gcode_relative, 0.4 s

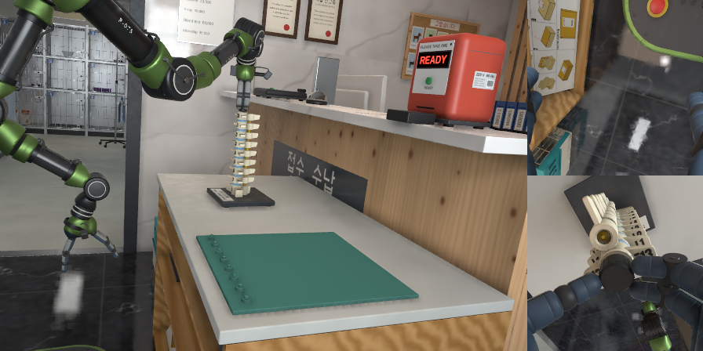R 609 209 1042, 0 -1 -100, -30 -95 1, 22, tips 0 -19 128, 12 21 131, -12 18 131. L 165 227 548, 24 2 -97, -97 -7 -24, 126, tips 0 75 145, 12 -74 147, -12 -74 147. Base. Camera 172 -1076 1118, 38 90 -21, 93 -36 9

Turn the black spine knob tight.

T1 G91 G1 X0.9 Y-0.6 Z0.5 A0.1 B-0.1 C43.7 S22.4
T1 M100 (thumb) 0.0 -2.9 2.4
T1 M100 (index) 0.0 -4.1 0.1
T1 M100 (middle) 0.0 -2.9 0.1
